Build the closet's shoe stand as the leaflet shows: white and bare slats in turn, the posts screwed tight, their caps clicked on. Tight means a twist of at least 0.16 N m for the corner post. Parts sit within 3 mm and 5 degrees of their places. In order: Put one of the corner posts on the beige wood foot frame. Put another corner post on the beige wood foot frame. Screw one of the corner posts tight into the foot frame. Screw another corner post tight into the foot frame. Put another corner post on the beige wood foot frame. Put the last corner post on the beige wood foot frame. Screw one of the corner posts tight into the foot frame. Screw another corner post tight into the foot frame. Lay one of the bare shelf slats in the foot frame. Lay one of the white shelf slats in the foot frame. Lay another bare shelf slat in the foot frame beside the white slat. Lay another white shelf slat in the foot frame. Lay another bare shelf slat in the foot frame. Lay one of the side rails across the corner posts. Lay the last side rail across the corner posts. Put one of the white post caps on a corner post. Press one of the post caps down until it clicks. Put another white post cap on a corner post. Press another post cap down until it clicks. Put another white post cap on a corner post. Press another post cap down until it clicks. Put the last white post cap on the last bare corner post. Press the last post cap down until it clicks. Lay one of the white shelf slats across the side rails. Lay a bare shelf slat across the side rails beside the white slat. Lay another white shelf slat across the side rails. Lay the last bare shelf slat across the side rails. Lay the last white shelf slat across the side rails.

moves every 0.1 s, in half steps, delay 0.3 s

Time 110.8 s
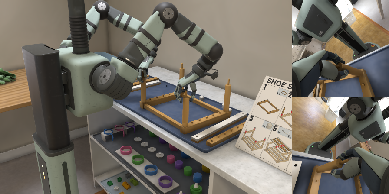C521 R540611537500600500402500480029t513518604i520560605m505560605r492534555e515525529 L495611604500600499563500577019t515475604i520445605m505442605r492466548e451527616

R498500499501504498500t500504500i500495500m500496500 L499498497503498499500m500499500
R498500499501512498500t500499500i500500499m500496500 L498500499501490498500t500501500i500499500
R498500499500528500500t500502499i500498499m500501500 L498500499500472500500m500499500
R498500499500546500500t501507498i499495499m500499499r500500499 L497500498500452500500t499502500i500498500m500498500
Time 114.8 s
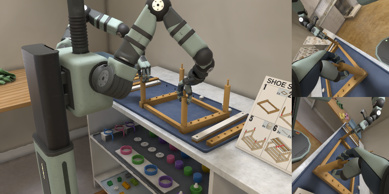C521 R540611536501600500435500576026t512519604i520559605m505556604r492536548e514519516 L495611604500600500464500593021t514477604i520443605m505443604r492467552e424534640

R497498501500398500500r500499503e506520538 L501500498502606501500r500500498
R495498501500402500500m500501501r500499503 L501500498502602501500t499490498i499509498m500505499r500499498
R495498501500420500500m500501501r500499503e480514562 L499500497502584501500
R496498500500442500500t500501500i500498500m500499500r500500503 L498500499500560500500t499493498i499507498m500503499
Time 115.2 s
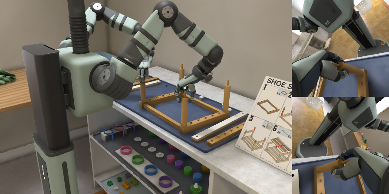C521 R539611536500600501400500498028t512519604i520560605m505559605r492534552e517523521 L496611604500600500551500586020t514475603i520443605m505443604r492466549e444530626

R496498500500470500500t500504501i500495500m500495500 L500500500500532500500t500498499i499502499m500501499
L500500500503508499500t500500499i500499500m500499500r500501501
R498500499498504499500t500504500i500495500m500495500 L500500500503496499500t500501500i500499500m500499500
R498500499498512499500t500501500i499499500m500499500 L498500499501490498500t500501500m500499500
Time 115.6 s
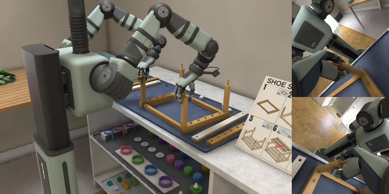C521 R539611536500600500407500463025t513520604i520558605m505558605r492534555e513525532 L496611604500600499579501562021t513476604i520442605m505443604r492466548e454527611

R498500499500528500500t501506498i499497499m500498499r500500499e520492461 L497500501500474500500t500501500i500499500m500499500
R498500499500548500500t502511497i499495498m500496498r500500497 L497500501500454500500t500501500m500499500
R499502497501572498500i499494498m500495498 L498498499500428500500e452514571
R499500497501592498500 L497498498500406500500
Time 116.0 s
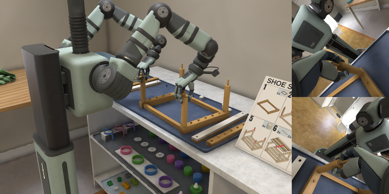C521 R539611536500600500404500473021t512522605i520557606m505555606r492534555e514524529 L496611604500600500572500569024t514477604i520440606m505441605r492467549e453527614

R497500498500602500500t502510498i499493499m500494498r500500498 L494498499499396497500m500501500
R498500496500604500500t502512497r500500498 L494498499501396498500t500502500r500500501
R498500496500604500500i499493498r500500498 L496498500500396500500
R499502497501604498500t503512497r500500498 L496498500498394499500e419514544
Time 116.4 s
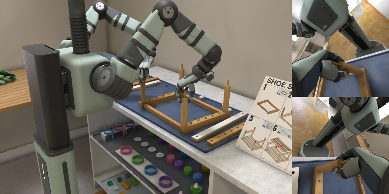C521 R539611536500600500407500536019t512523604i520556605m505554605r492534552e517520513 L496611604500600500515500599025t513478604i520440606m505441605r492467549e438530631

R499502497501604498500r500500498 L496498500498396499500
R498502496500604500500e451472502 L496498500498396499500t500501500m500499500r500500503
R498502496500604500500i499494499r500501498e446482557 L498498499501396498500t500502501r500500504e464490498
R498502496500600500500e444496604 L498498499501398498500
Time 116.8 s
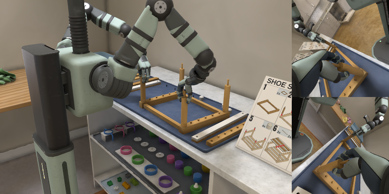C521 R539611536500600500461500592019t511523604i520555605m505554605r492534550e509513503 L495611604499600500440500580026t513479604i520440606m505442605r492467550e420532640

R498502499500580500500e454506600 L497498501499418497500m500499501r500500502
R498502499500558500500t503509498i499495499m500496499 L498500499499442497500t499499500i500503500m500501501r500500502
R498502499500530500500t501503500i500498500m500499500 L501500498500468500500t499495500i500506500m500504500
Rt499500500i500501500m500501500 Li500504500m500505500
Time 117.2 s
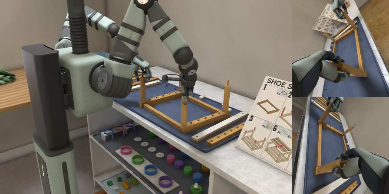C521 R539611535500600500536500593019t511523604i520555605m505554605r492535548e498511519 L494611604500600500401500516029t513481605i520440606m505440605r492467554e416528636

R498502499498496499500t500499500 L500500500500504500500t500495500i499500500m500505500
R498500499498488499500i500501500m500501500 L498500499500512500500t500498499i499503499m500501499
R497500501500472500500t500499500i500501500m500501500 L498498499500526500500t501494498i499506498m500502498r500499499
R497500501500452500500t500497500i500503500m500503500 L498498499500546500500t501492498i499508498m500503498r500500497
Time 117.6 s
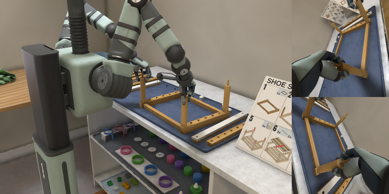C521 R540611535500600500543500590022t511522604i521557606m505556605r492535548e495511522 L495611604500600500400500508022t512478605i520442606m505444606r492467555e417525634

R497498501500426500500m500503500e552514477 L499498497502574501500
R498498499500406500500m500503500r500499501 L501498498502594501500t500493498r500500498
R498500499500396500500t501499500r500499504 L501498498500604500500r500500498
R500498500500396500500i499500500r500499505 L501498498500606500500t500491498m500503499r500500498
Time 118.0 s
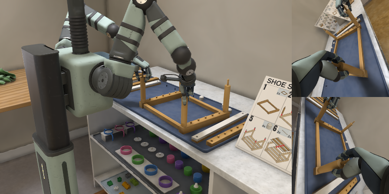C521 R539611536500600500500500600027t511519604i521560606m505559605r492535548e502513517 L495611604500600501413499550020t513476604i520443605m505444605r492466553e415530639

R498498499500396500500t501499500r500499505 L501498498500606500500t500490497m500504499r500500498
R497498498500396500500r500500504e541530505 L500498500500604500500t500489497i499508498r500500498
R497500501500398500500t501500500e531524502 L500498500500604500500r500500498
R497498501500398500500t501500500 L499498497502606501500r500499498
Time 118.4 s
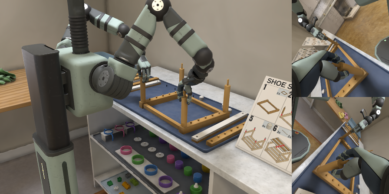C521 R539611536500600500435500576029t512519604i520560606m505560605r492533553e514519517 L495611604500600500466500594020t513476604i520444605m505445605r492466551e426533639

R496498500499398502500e508520539 L500498496502606501500
R496498500497402501500 L499498497502600501500
R496496500500420500500e479512557 L498498499500582500500
R496498500500442500500t500502500i500497500m500498500 L498498499500560500500t499492498i499506499m500503499r500499499
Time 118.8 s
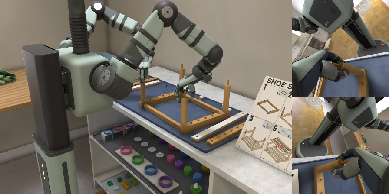C521 R539611536500600500400500498029t513518604i520560606m505560605r492534555e517523521 L496611604500600500552500586020t513476604i520443605m505445605r492465548e445529625

R496498500500470500500t500505500i500494500m500495500 L498498499503530499500t500497500i500502500m500501500r500500499
Ri500494500m500495500 Lt500501500i500499500m500499500r500501500
R498500499500504500500t500504500i500499500m500495500 L498500499500496500500r500501501
R498500499500510500500t500501500i500497499m500499500 L498500499500490500500t500501500m500499500r500500501
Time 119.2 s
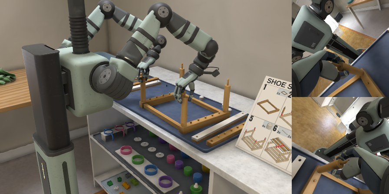C521 R539611536500600500407500463023t513521604i520557606m505557605r492534555e513525532 L496611604500600500579500561021t513477604i520443606m505445605r492465547e454527610

R498500499500526500500t501505499i500495499m500498499 L500500500500474500500t500501500i500499500m500499500
R498502499500548500500t501510497i499492498m500495498r500500498 L498500499500452500500t500503500i500497500m500497500
R499502497501574498500t501513496i499492498m500494497 L496498500501426498500
R498500499501594498500r500500497 L496498500501406498500r500500501
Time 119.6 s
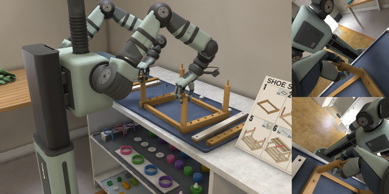C521 R539611536500600500404500472021t512522605i520556606m505556606r492534555e514525529 L496611604500600500573500569023t513478604i520441606m505443605r492465548e453527613

R498500499500602500500t502510498m500493498e504478417 L496498500498398499500m500499500r500501504
R499500497500604500500t503511497r500500498 L496498500498396499500i500501500m500499500r500501505
R499500497500606500500r500500498 L495498501500394500500t499501500r500500505
R499502497500604500500 L496498500500396500500r500500503
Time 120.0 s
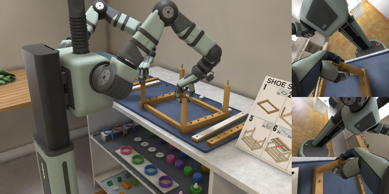C521 R539611536500600500407500536019t512524604i521555606m506556605r492534552e517520513 L496611604500600500516500599028t513481604i520439606m505441605r492466550e438530631

R499502497500604500500r500500498 L497498498498396499500e428510528
R499502497498604499500e450470503 L498498499499396497500r500500501
R499502497498604499500t503511497i498493498r500501498e444478560 L497500501501394498500
R500502496499600497500e446494605 L497500501500398500500
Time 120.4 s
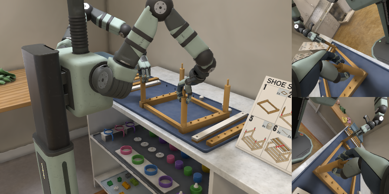C521 R539611536499600500461500592019t512523604i521555606m506555605r492534550e509514502 L495611604499600500441500580029t512481604i520440606m505440605r492466555e420533640

R500502496501582498500e453506602 L498498499498416499500
R499502497500558500500 L499498497499440497500
R500502496500530500500r500501499 L500498496501468498500
hold
